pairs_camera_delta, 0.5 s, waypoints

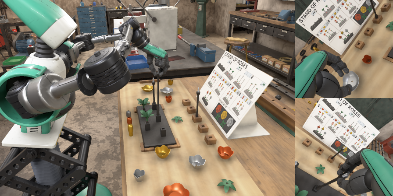R 43 -106 968, 4 89 45, 99 -11 11, 4, tips 15 37 124, 23 56 126, 5 58 125, -10 43 56, -22 42 51. L 50 -150 1292, 4 90 44, -95 -9 29, 25, tips 15 -27 124, 24 -67 125, 6 -67 125, -10 -40 66, -22 -39 59. Base. Camera 598, -4 -90 -44

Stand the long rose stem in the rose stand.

R: position x=+0 y=+4 z=+2 grip=-4 thumb thumb_x=+2 thumb_y=+16 thumb_z=-5 index index_x=-2 index_y=-12 index_z=-4 middle middle_x=+0 middle_y=-8 middle_z=-3 ring ring_x=+0 ring_y=+0 ring_z=+0 little little_x=+0 little_y=+0 little_z=+0 | L: position x=+0 y=+0 z=+0 grip=-1 thumb thumb_x=+0 thumb_y=+0 thumb_z=+0 index index_x=+0 index_y=+0 index_z=+0 middle middle_x=+0 middle_y=+0 middle_z=+0 ring ring_x=+0 ring_y=+0 ring_z=+0 little little_x=+0 little_y=+0 little_z=-1 | base forward=+0 left=+0 turn_left=+0.0
